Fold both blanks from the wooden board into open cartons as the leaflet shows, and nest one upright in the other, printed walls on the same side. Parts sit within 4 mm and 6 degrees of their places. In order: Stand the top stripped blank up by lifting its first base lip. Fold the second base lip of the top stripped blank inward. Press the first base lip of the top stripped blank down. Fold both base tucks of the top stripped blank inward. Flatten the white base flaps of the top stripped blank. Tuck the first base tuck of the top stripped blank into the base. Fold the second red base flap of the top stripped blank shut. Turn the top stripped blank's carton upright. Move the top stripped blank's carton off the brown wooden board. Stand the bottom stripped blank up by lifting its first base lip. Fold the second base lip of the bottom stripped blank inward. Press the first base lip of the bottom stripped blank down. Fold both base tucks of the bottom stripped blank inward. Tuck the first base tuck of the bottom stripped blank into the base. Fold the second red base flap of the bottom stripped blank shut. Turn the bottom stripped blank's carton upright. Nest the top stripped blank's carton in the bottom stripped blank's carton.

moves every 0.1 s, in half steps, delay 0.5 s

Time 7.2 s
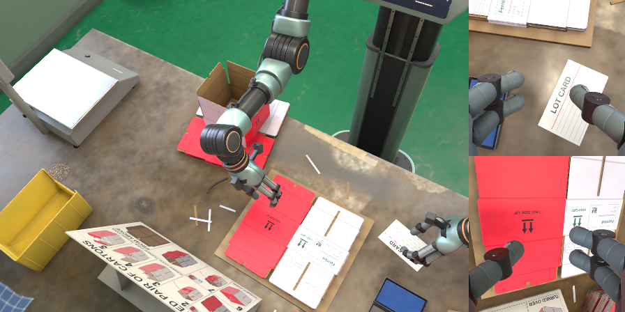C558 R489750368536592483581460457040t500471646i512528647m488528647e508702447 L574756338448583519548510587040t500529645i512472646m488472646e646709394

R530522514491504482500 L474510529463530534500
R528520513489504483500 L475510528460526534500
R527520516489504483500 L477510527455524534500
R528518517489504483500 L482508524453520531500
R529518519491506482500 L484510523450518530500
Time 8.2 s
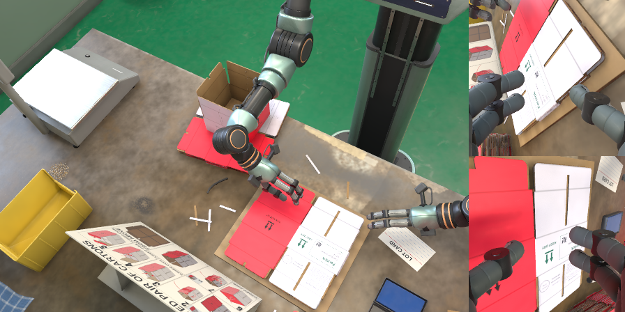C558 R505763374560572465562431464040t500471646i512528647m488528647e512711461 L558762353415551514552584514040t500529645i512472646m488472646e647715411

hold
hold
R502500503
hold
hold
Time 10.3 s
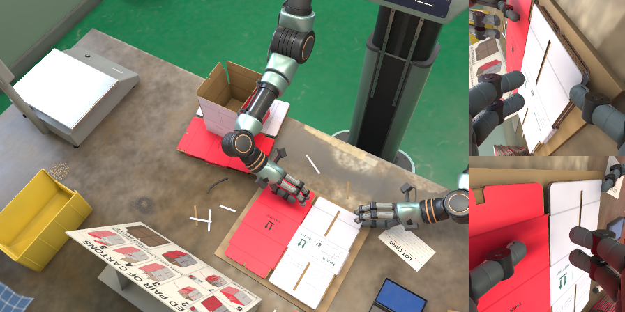C558 R510774377563567461557426465038t500473645i512528647m488528647e513713465 L553774360411544509544590496040t500529645i512472646m488472646e641717418

Rt500495501 L494470499
L491462494t500498500
Rt500495501 L486458490
Rt500495501 L483458485t500497500
L482460480
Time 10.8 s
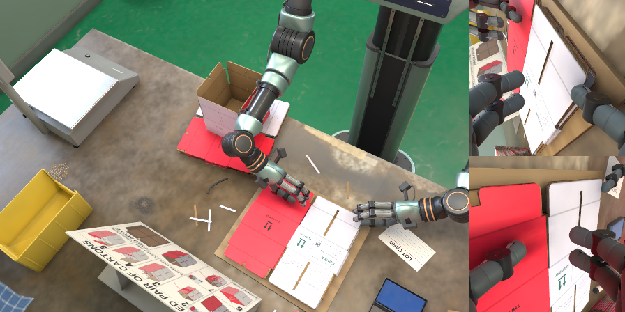C558 R510774377563567461557426465038t500473645i512528647m488528647e513713465 L552773360411544509544590496041t500530645i512472646m488472646e641717419

Rt500494502 L480464477t500497500
L480468477
L487482487
L495492496
Rt500494501 L512500497t500498500
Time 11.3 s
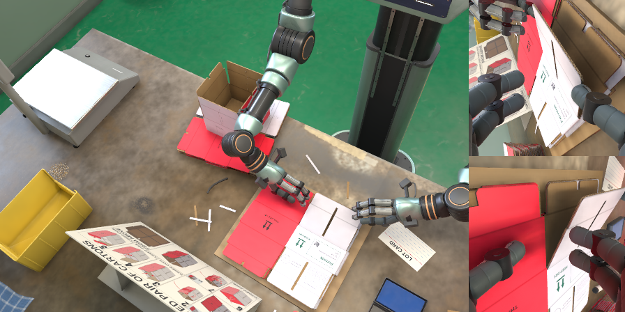C558 R510774377563567461557426465039t500472645i512528647m488528647e513713465 L550763357411544509544590496041t500530646i512472646m488472646e642717418

L524504494
L520504494t500499500
Rt500493501 Lt500501500
hold
hold
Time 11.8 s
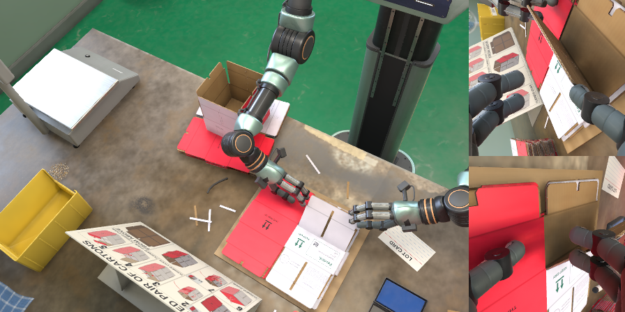C558 R510774377563567461558426465039t500472646i512528647m488528647e513713465 L546757353411544509544590496040t500529646i512472646m488472646e640717414

Rt500493501 Lt500501500
hold
L500498500
hold
Rt500493501
L501498502
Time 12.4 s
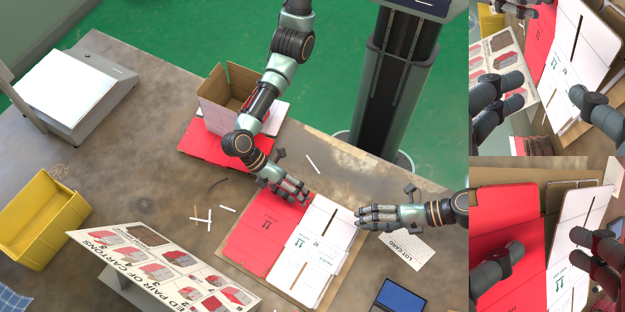C558 R510774377563567461557426465039t500472645i512528647m488528647e513713465 L550758351411544509544590496039t500528646i512472646m488472646e642716413

hold
Rt500492502 L503502505
L516520525503498501500
L527540542503496501500
L520560535504496502500
L501566516506494501500
L488544508504494499500
Rt500493501 L482514509504494499500
L480500513507492500500
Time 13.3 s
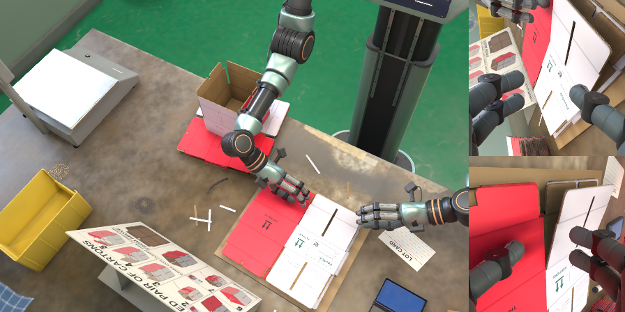C558 R510774377563567461557426465040t500471645i512528647m488528647e513713465 L552762354410544508544590497040t500529646i512472646m488472646e644716415

Rt500492501 L479496516510490501500
L473490518514482503500
L467488519519476504500
L464488521524474503500
Rt500492501 L463492524525472505500
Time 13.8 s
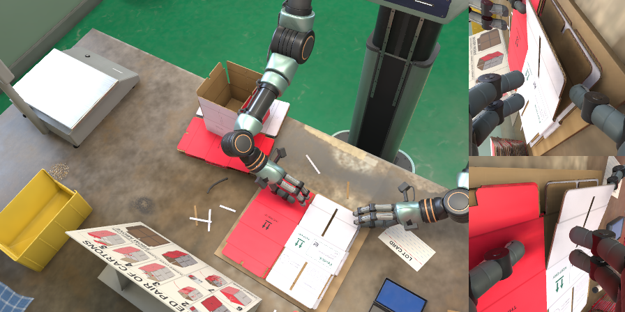C558 R510774377563567461557426465040t500471646i512528647m488528647e513713465 L551772359410543505543590504040t500529646i512472646m488472646e641717419

L464494529522472505500
L465496530521474503500
L479496519514486503500
hold
L501500502500500500500
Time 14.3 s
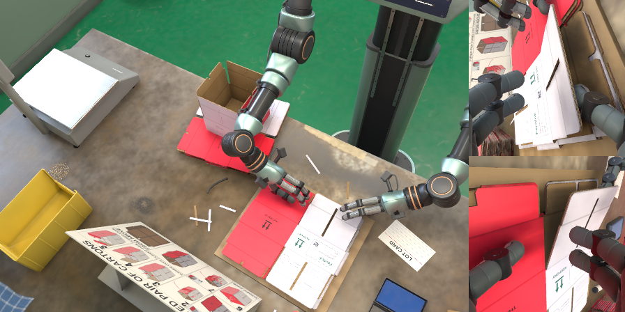C558 R510774377563567461557426465040t500471645i512528647m488528647e513713465 L543770363409540494537589528040t500529646i512472646m488472646e637719428

L503500501
hold
Rt500498501i500497500m500497500 Lt500496500i500503500m500503500
Rt500503501i500495500m500495500 Lt500495500i500504500m500504500
Rt500504500 Lt500495500i500504500m500504500
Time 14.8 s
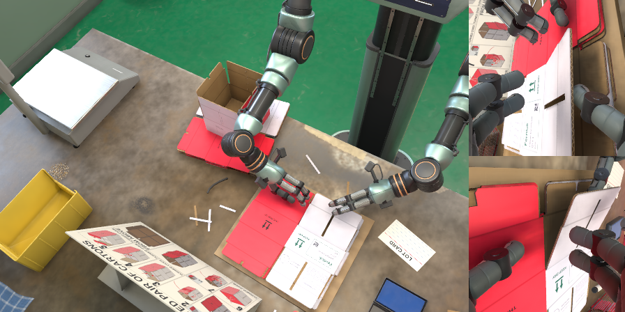C558 R510774377563567461557426465040t500471645i512528647m488528647e513713465 L537770368409539486530585544040t500529646i512472646m488472646e631718438

Lt500495500i500504500m500504500
Rt500510497i500492498m500492498 L501498502501502502500t500495500i500504500m500504500
R501488502t500516494i500487496m500487496 Lt500495500i500504500m500504500
R498474504t500499501i500501501m500501501 Lt500495500i500504500m500504500
R476456518i500506502m500506502 Lt500495500i500504500m500504500
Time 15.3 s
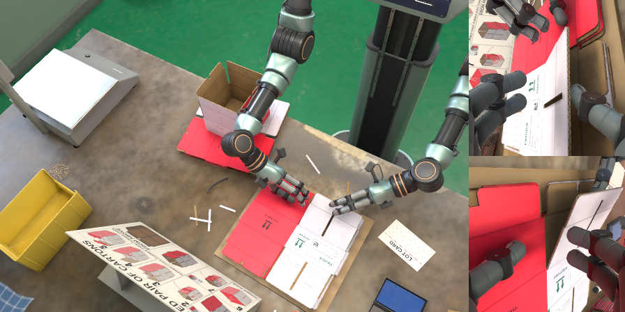C558 R510774377563567461557426465034t500473645i512525647m488525647e513713465 L537770368409539486530585544033t500525646i512475646m488475646e631718438

R451440535502500499500 Lt500494500i500504500m500504500
R439442523514514488500 L499498503t500494499i500504500m500504500
R439454502528530477500 Lt500494499i500504500m500504500
R443462490535536473500 Lt500495500i500504500m500504500
R445462489536538471500 Lt500496500i500504500m500504500
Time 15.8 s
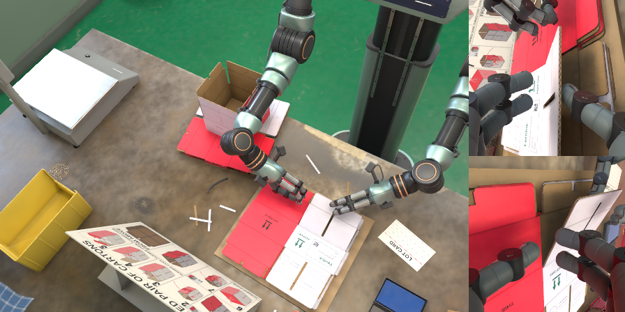C558 R509771378563567461557426465018t500482643i512517645m488517645e514714466 L537770368409539487530585544021t500518646i512480646m488480646e631719437

R445460489535538473500 Lt500496500i500504500m500504500
R445460489535538473500 Lt500495500i500504500m500504500
R444460491537540473500 L503488505503500498500i500504500m500504500
R444460491537540473500 L505474508507500496500t500501500i500505500m500505500
R446462490535538473500 L511448517515502490500t500496498i500503499m500503499
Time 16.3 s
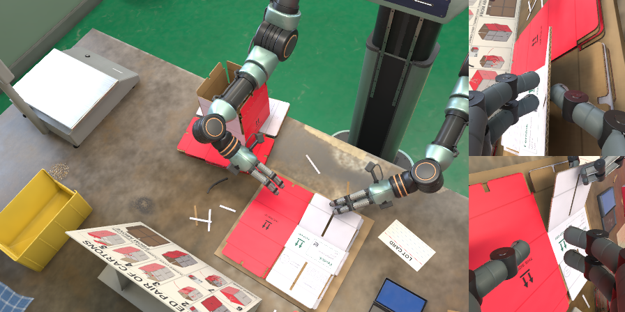C558 R493758380565565461534429439030t500476646i512523647m488523647e502711468 L536770368409539487530585544007t500510645i512486646m488486646e631719437

R445460489535538473500 L515422523525504486500t500482491i500513494m500511495
R446460490536538474500 L515410519530502483500t500471481i500520488m500519489
R444460491536538474500 L509410511531500482500t500468478i500525486m500523487
R447462489536538474500 L503412501530502483500m500524486
R447464489534538475500 L498412494530502483500
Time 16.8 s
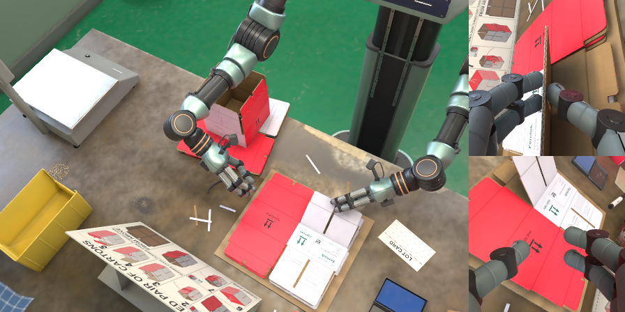C558 R477747377567561458489452413030t500476646i512523647m488523647e490704463 L537766369410542489532582547000t500508646i512490647m488491647e632718438

R467474493522526483500 L498412489531500482500i500525486
L498418489530500483500
L496422486531502485500
L492428481531502485500
L476434468532502484500
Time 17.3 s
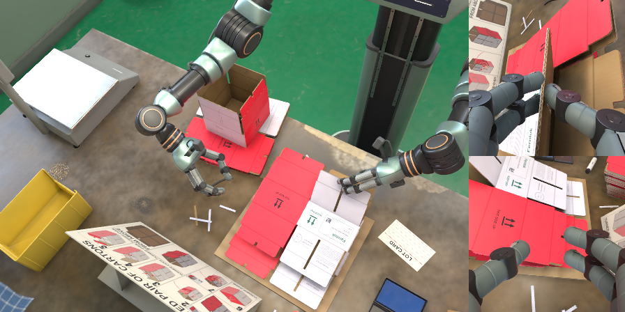C558 R461737373566559454449491414030t500476646i512523647m488523647e479693457 L540742372418557504545560566000t500504644i512491646m488492646e632718437

R501498502 L459442455532500484500
L445454445530500483500
L443472442528502484500
L446484440528500484500
L451490439525500484500t500471480
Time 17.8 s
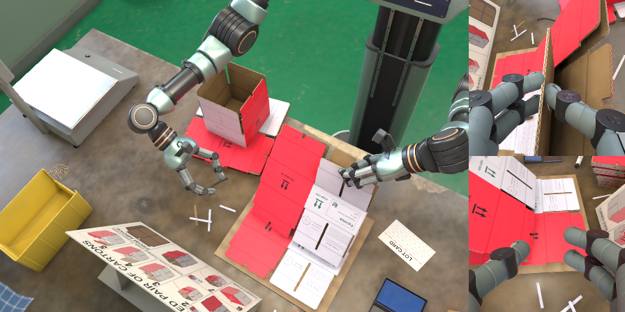C558 R458735373566559453443498418030t500476646i512523647m488523647e476690456 L538722368428566522552531579000t500504644i512491646m488492646e622719417

L466492455517500489500
L487496484507498496500
hold
hold
L504498502
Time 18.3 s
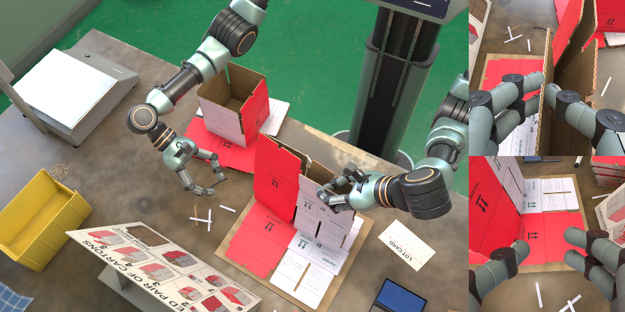C558 R458735373566559453443498418030t500476646i512523647m488523647e476690456 L523714352440568542555498583000t500504644i512491646m488492646e601706391

hold
hold
R504498499 L503500498
hold
hold
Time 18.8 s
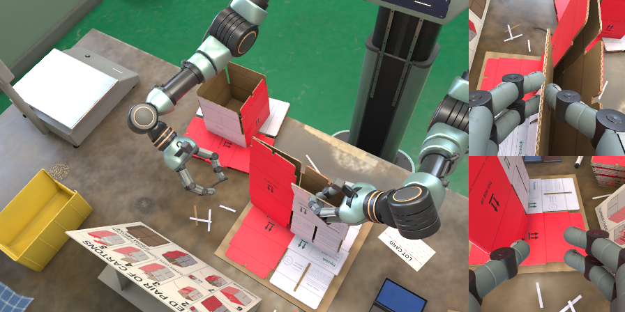C558 R458735373566559453443498418030t500476646i512523647m488523647e476690456 L520713349442568545555491583000t500504644i512491646m488492646e596700385

hold
hold
R508502497 L496502508510504493500
R514508493 L490506514517510486500
R518512491 L492508510512508490500
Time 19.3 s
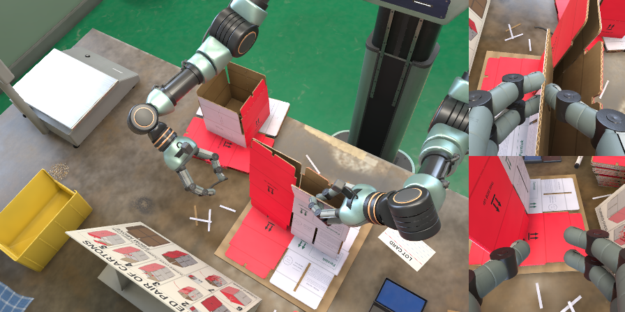C558 R458735372566559453443498418030t500476646i512523647m488523647e477690456 L520714348442568545555491583000t500504644i512491646m488492646e596700384

R518512491 L498510504505502497500
R519510492 L499508491501498502500
R519508492 L494506480498496504500i500526485
R518510491 L490504473496494505500
R517510489 L487506473496494505500
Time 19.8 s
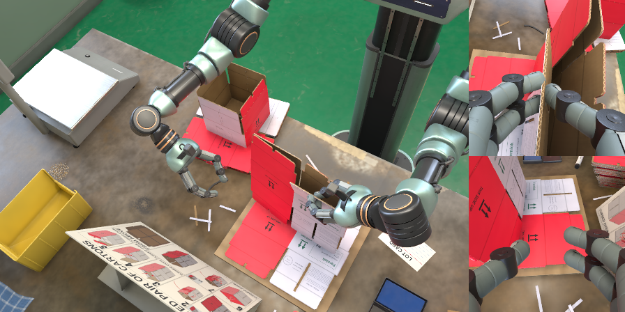C558 R460736371566559453443498418030t500476646i512523647m488523647e477690455 L518715350448568553558482580000t500504644i512491646m488492646e593697383

R518510491 L487508473495496503500
R516510492 L488508474495496503500
R516510492 L489510476496494505500
R517508493 L492510477493494504500
R520506501 L494516480487492509500
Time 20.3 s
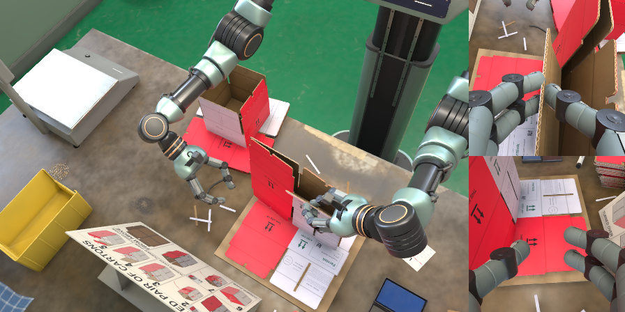C558 R464740368566559453443498418030t500476646i512523647m488523647e479690453 L516717345446567551556483581000t500504644i512491646m488492646e592695380

R522504512 L497520485478490514500
R528500532 L504514495482490509500
R538496551 L507504500492490503500
R548496559 L506500501497490502500
R555498555 L504500499497490502500
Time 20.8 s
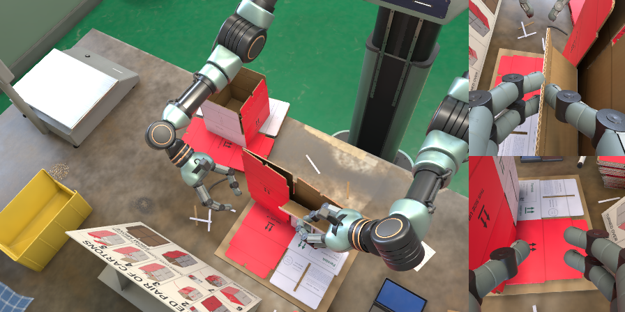C558 R468743365566559453443498418030t500476646i512523647m488523647e482691451 L512720337441567545552490585000t500504644i512491646m488492646e591691377

R560498544 L504502499498492501500
R564498535 L502502499498496501500
R570498526 L502502499497496502500
R573500517 L500502500497496502500
R576500510 L501502502497496502500
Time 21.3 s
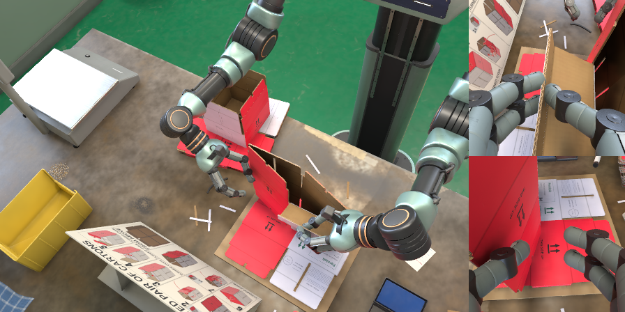C558 R478744376565559453443498418030t500476646i512523647m488523647e489704464 L512723335433567532544502590000t500504644i512491646m488492646e595698382

R577498500 L501500502497496502500t500472481
R576498488 L503502501497496502500
R573498481 L502504499497496502500
R569498474 L502504499497494502500
R567498468 L500502500495494503500
